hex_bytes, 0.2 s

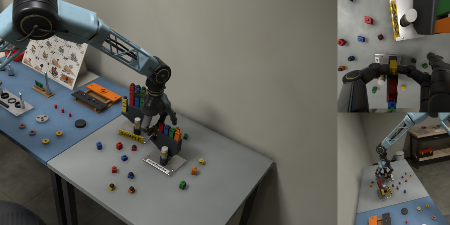R 10 910 1146, 3 100 3, 59 -4 80, 11, tips 0 -20 157, 30 95 177, 0 15 159, -30 96 176. Base. Camera 1022, 4 58 81, 100 -7 0

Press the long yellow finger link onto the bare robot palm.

7F87FA81A800800800FF4800800800800800800800800800800800800800800800
